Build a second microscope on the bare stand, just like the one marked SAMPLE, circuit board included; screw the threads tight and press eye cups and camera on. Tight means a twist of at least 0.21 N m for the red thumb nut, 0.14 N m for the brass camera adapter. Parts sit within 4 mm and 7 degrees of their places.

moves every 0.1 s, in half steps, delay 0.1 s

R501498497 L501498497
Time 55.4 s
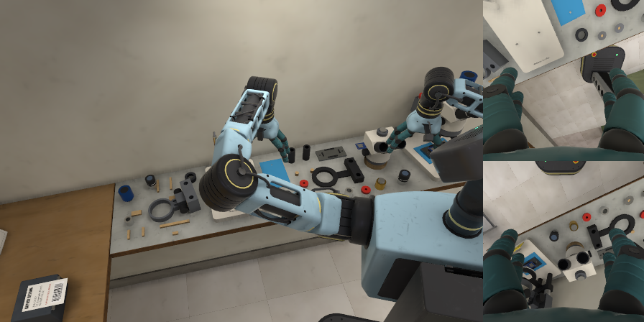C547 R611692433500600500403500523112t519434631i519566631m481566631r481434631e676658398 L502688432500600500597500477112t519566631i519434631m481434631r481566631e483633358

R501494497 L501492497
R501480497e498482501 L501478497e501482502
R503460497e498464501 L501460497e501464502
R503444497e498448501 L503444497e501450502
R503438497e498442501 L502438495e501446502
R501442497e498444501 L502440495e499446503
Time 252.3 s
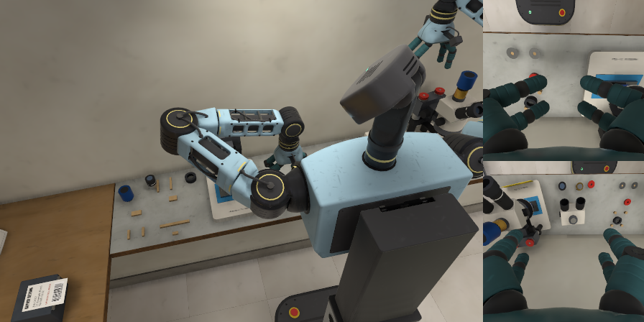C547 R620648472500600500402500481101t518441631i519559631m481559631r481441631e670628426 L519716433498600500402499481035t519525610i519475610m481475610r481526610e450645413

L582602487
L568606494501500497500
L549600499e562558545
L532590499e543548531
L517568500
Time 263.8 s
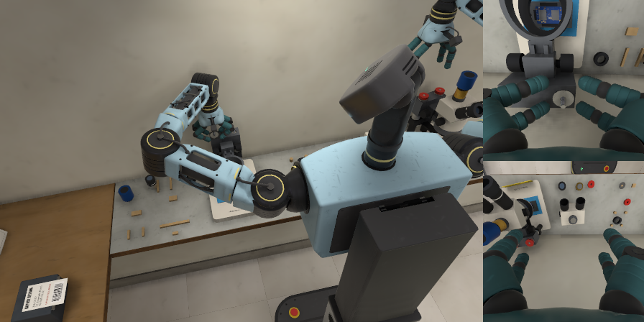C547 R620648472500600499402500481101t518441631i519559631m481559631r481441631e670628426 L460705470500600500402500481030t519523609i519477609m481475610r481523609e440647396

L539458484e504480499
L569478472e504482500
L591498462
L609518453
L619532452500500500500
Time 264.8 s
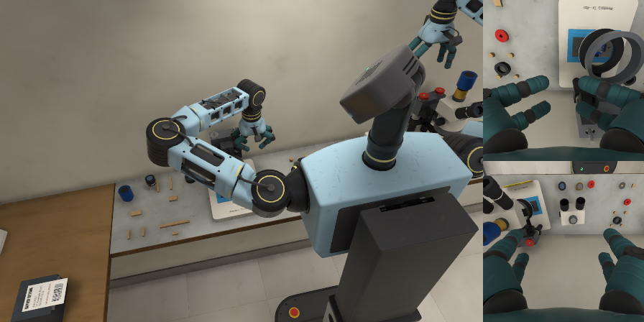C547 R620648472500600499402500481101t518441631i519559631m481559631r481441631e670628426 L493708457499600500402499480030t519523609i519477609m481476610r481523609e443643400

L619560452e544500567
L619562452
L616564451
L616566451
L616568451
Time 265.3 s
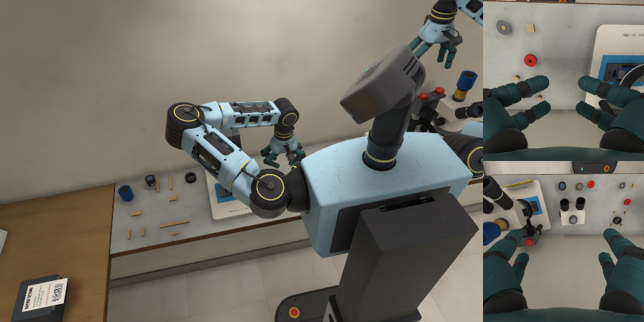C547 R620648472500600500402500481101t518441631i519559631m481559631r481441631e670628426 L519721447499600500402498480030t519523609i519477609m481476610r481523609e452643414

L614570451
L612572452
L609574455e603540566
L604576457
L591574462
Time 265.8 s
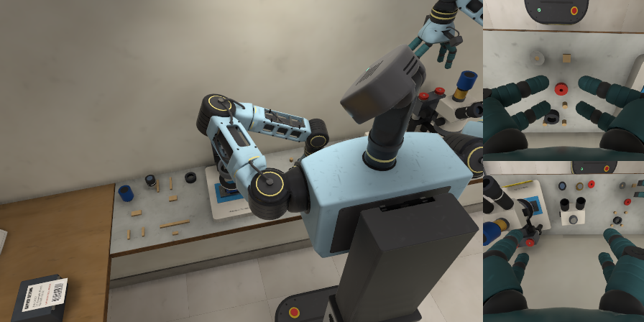C547 R620648472500600500402500481101t518441631i519559631m481559631r481441631e670628426 L542736438499600500402498480030t519523609i519477609m481476610r481523609e470650430

L571566467
L547554476
L527540486
hold
L502512495502500499500
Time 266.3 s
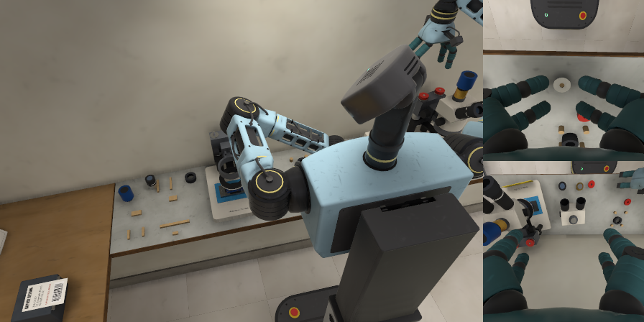C547 R620648472500600500402500481101t518441631i519559631m481559631r481441631e670628426 L554747434499600500402499480030t519523609i519477609m481476610r481523609e485658437

hold
L499500498
hold
hold
L499504498t500501500i500499500m500500499r500501500
L499510498
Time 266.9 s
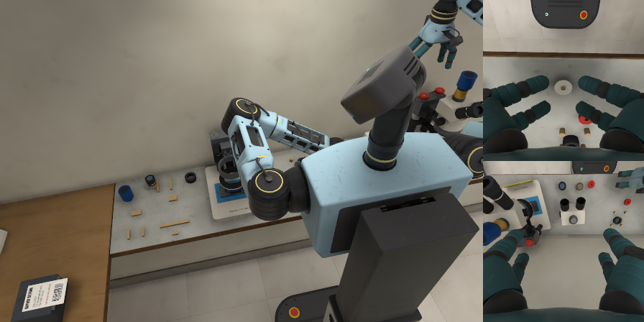C547 R620648472500600499402500481101t518441631i519559631m481559631r481441631e670628426 L554748434499600500402499480030t519523609i519477609m481476610r481523609e486659437

L499522498499502498500
L499532498
L499538498
L497540499
L499532498
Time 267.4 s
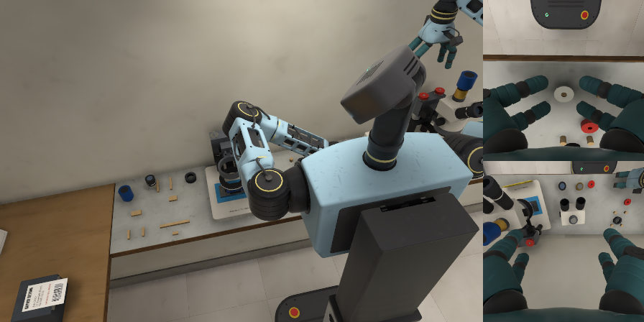C547 R620648472500600499402500481101t518441631i519559631m481559631r481441631e670628426 L554754434500600500402500481032t519524609i519476609m481476609r481524609e487662437

L499524498
hold
hold
hold
Lt500495500i500505500m500505500r500495500
hold
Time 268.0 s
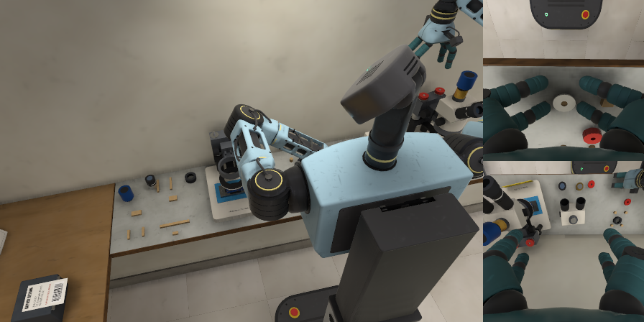C547 R620648472500600499402500481101t518441631i519559631m481559631r481441631e670628426 L554757434500600500402500481032t519524609i519476609m481476609r481524609e488665437

Lt500495500i500505500r500495500
Lt500495500i500505500m500505500r500495500
Lt500495500i500505500m500505500r500495500
Lt500495500i500505500m500505500r500495500
Lt500495500i500505500m500499500r500499500
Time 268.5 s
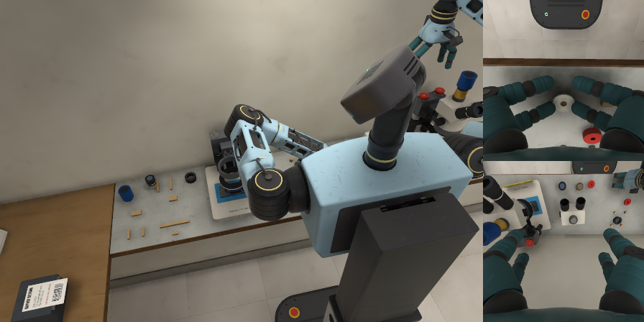C547 R620648472500600499402500481101t518441631i519559631m481559631r481441631e670628426 L554757434500600500402500481019t519517609i519483609m481483609r481518609e487665437

Lt500495500i500505500m500500499r500500499
Lt500495500i500505500m500500499
Lt500495500i500505500
Lt500495500i500505500
Lt500496500i500505500
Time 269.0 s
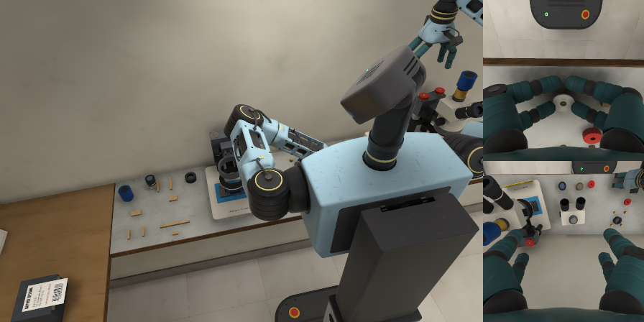C547 R620648472500600499402500481101t518441631i519559631m481559631r481441631e670628426 L554757434500600500402500481002t519508609i519490609m481483609r481517609e487665437

Lt500500499i500501499m500502499r500498499
Lt500499498i500502497m500504498r500496498
Lt500498497i500505495m500507496r500493496
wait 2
L499494498t500496497i500506495m500510494r500490494
L499488498
L497480499i500506495
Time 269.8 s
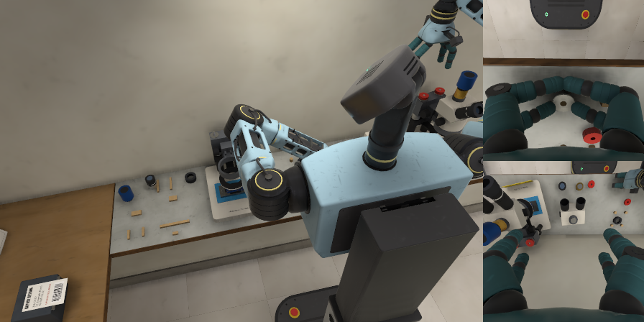C547 R620648472500600499402500481101t518441631i519559631m481559631r481441631e670628426 L554757434500600500402500481000t519506607i519494607m481483609r481517609e487665437

L497476497r500489493
L497470497
L495464498e491474499
L487450505e480464497
L473438512e464456490
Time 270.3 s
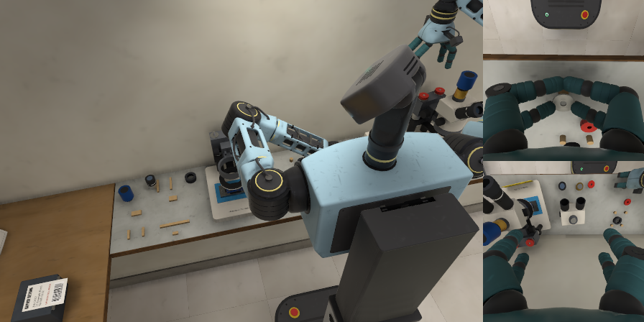C547 R620648472500600499402500481101t518441631i519559631m481559631r481441631e670628426 L554752434500600500402500481000t519505607i519494607m481483609r481517609e486662437

L453424522e439450480
L433416531e427444469
L416414539500498500500
L408414545
L402420547
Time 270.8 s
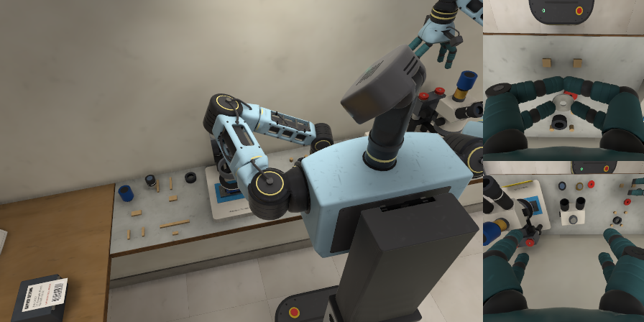C547 R620648472500600499402500481101t518441631i519559631m481559631r481441631e670628426 L542736440501600500402501481000t519505607i519494607m481483609r481517609e474652432

L398422548
L395426551
L393428552
L393432552e440478435
L393434552
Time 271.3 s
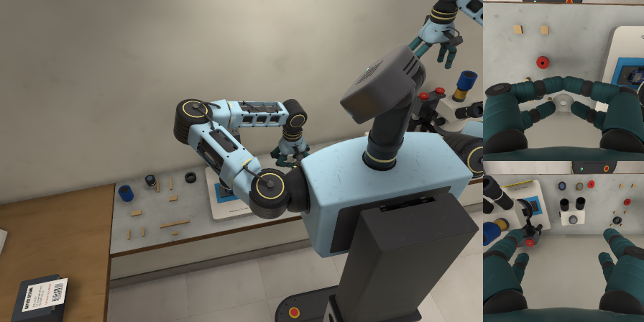C547 R620648472500600499402500481101t518441631i519559631m481559631r481441631e670628426 L522721450501600500402501480000t519505607i519494607m481483609r481517609e457645419

L391436551
L390438554
L388440554
L388444554
L388448554e483496472
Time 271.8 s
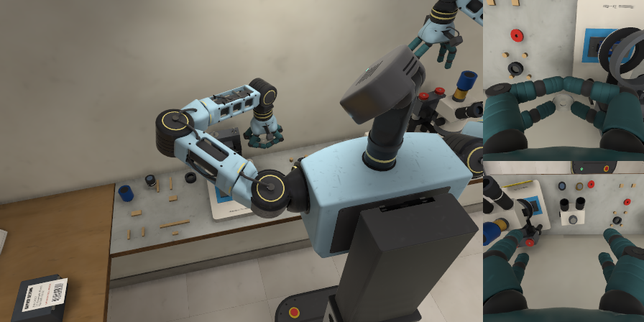C547 R620648472500600500402500481101t518441631i519559631m481559631r481441631e670628426 L503709460501600500402501480000t519505607i519494607m481483609r481517609e447643407

L390456554e491492482
L400468548
L416484539
L440498529
L462510518
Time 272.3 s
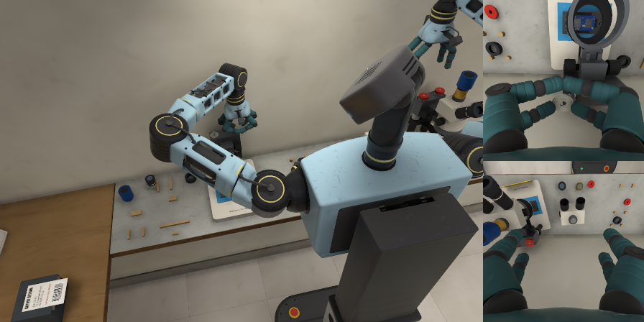C547 R620648472500600500402500481101t518441631i519559631m481559631r481441631e670628426 L480701471501600500402501481000t519505607i519494607m481483609r481517609e444642403

hold
L492508501
hold
hold
hold
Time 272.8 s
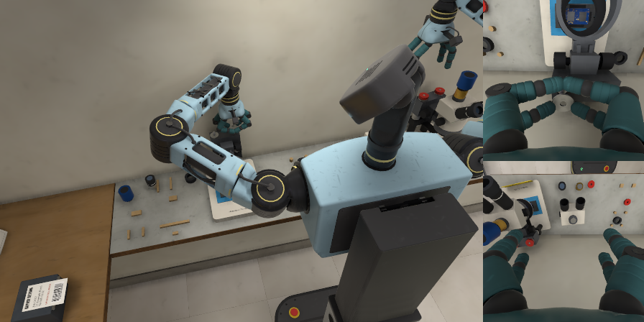C547 R620648472500600500402500481101t518441631i519559631m481559631r481441631e670628426 L477703473500600500402500480000t519505607i519494607m481483609r481517609e444643403

hold
L502502499
L504504499
L504508499
L504508499
L502510499
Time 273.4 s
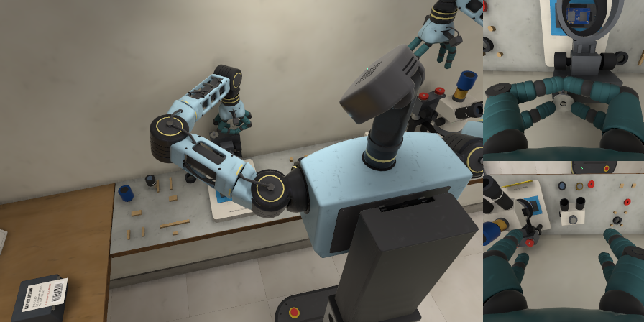C547 R620648472500600499402500481101t518441631i519559631m481559631r481441631e670628426 L477703473500600500402500480000t519505607i519494607m481483609r481517609e444643403

L501508497
L499510498
L501510497
L499512498
L501512497
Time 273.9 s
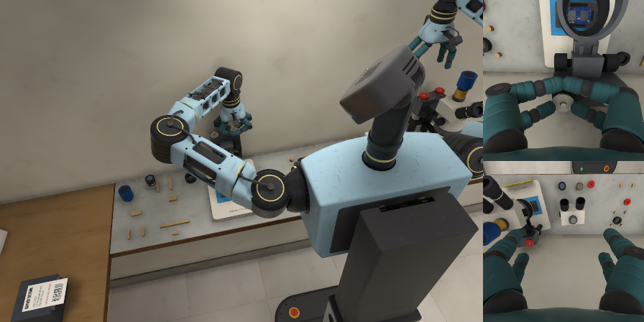C547 R620648472500600500402500481101t518441631i519559631m481559631r481441631e670628426 L477706473500600500402500480000t519505607i519494607m481483609r481517609e444644404

L499514498
L499512498
L499510498
L501506497
L501504497
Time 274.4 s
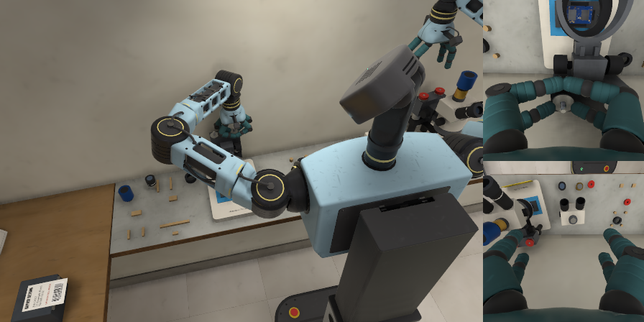C547 R620648472500600499402500481101t518441631i519559631m481559631r481441631e670628426 L477708473500600500402500480000t519505607i519494607m481483609r481517609e444645404

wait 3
Lr500490494
Lt500501499i500501498m500507495r500493495
Lt500511501i500491501m500500498r500500498
Lt500514502i500484502m500495500r500505500
Lt500514502i500484502m500494500r500506500
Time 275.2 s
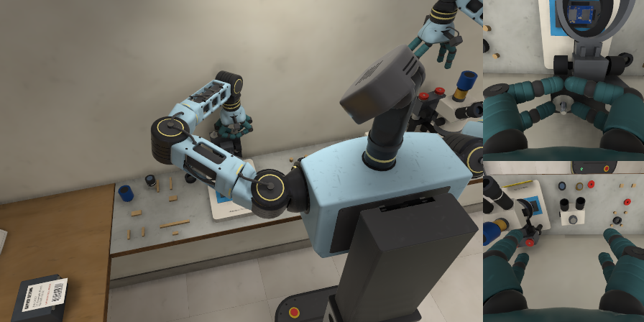C547 R620648472500600499402500481101t518441631i519559631m481559631r481441631e670628426 L477709473500600500402500480006t519512608i519490607m481482608r481517608e444645404

Lr500506501
Lr500503500
Lr500501500
Lt500501500
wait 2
L499490496
L499478496
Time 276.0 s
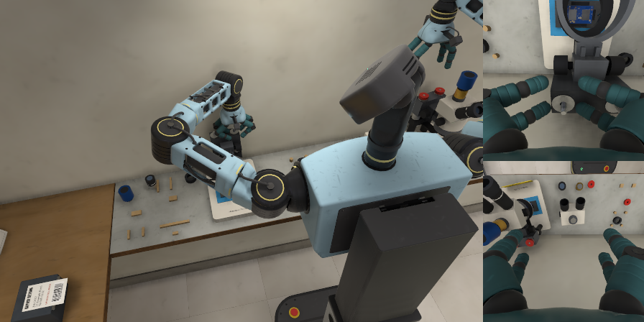C547 R620648472500600499402500481101t518441631i519559631m481559631r481441631e670628426 L477709473500600500402500480031t519523609i519477609m481477609r481523609e444645404

L501460497
L505448496
L516448492
L536458487e508480504
L561484480e513482512
